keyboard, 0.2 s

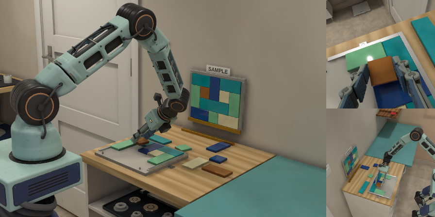R -74 576 1588, -48 69 55, 75 0 66, 48. Base. Camera 640, 0 28 96, 100 -2 0

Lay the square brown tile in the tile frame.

> a15 f4 s6 q4 x10
